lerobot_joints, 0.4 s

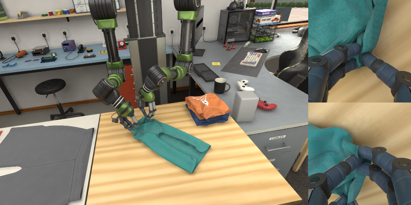R joints 7 -6 115 43 -91 128, 438 -168 51, -7 15 -99, -55 -83 -9, 0, tips 0 -6 146, 12 7 147, -12 2 146. L joints -39 0 112 35 -101 88, 370 -78 52, 25 -8 -97, -71 -69 -13, 1, tips 0 10 146, 12 -7 148, -12 -8 147. Torso joints 621. Base. Camera 1134 -121 632, -83 9 -55, 15 99 -7
{"right_j1.pos": 6.6, "right_j2.pos": -5.8, "right_j3.pos": 115.5, "right_j4.pos": 42.7, "right_j5.pos": -91.1, "right_j6.pos": 127.9, "right_grip.pos": 0, "right_thumb_x.pos": 0.0, "right_thumb_y.pos": -6.4, "right_thumb_z.pos": 145.9, "right_index_x.pos": 11.5, "right_index_y.pos": 7.1, "right_index_z.pos": 147.5, "right_middle_x.pos": -11.5, "right_middle_y.pos": 2.1, "right_middle_z.pos": 146.4, "left_j1.pos": -39.4, "left_j2.pos": -0.4, "left_j3.pos": 111.8, "left_j4.pos": 34.6, "left_j5.pos": -101.5, "left_j6.pos": 87.9, "left_grip.pos": 0, "left_thumb_x.pos": 0.0, "left_thumb_y.pos": 10.3, "left_thumb_z.pos": 146.0, "left_index_x.pos": 11.5, "left_index_y.pos": -6.5, "left_index_z.pos": 147.6, "left_middle_x.pos": -11.5, "left_middle_y.pos": -8.1, "left_middle_z.pos": 147.2, "t1.pos": 621.0, "forward.pos": 0.0, "left.pos": 0.0, "turn_left.pos": 0.0}

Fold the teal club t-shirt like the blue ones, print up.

{"right_j1.pos": 2.4, "right_j2.pos": -0.9, "right_j3.pos": 116.2, "right_j4.pos": 40.6, "right_j5.pos": -92.6, "right_j6.pos": 135.0, "right_grip.pos": 0, "right_thumb_x.pos": 0.0, "right_thumb_y.pos": 10.5, "right_thumb_z.pos": 137.4, "right_index_x.pos": 11.5, "right_index_y.pos": -6.9, "right_index_z.pos": 140.8, "right_middle_x.pos": -11.5, "right_middle_y.pos": -8.7, "right_middle_z.pos": 140.5, "left_j1.pos": -34.0, "left_j2.pos": -1.9, "left_j3.pos": 117.8, "left_j4.pos": 36.7, "left_j5.pos": -101.2, "left_j6.pos": 87.0, "left_grip.pos": 0, "left_thumb_x.pos": 0.0, "left_thumb_y.pos": -7.6, "left_thumb_z.pos": 137.6, "left_index_x.pos": 11.5, "left_index_y.pos": 8.2, "left_index_z.pos": 140.9, "left_middle_x.pos": -11.5, "left_middle_y.pos": 6.4, "left_middle_z.pos": 140.6, "t1.pos": 621.1, "forward.pos": 0.0, "left.pos": -0.1, "turn_left.pos": 0.0}
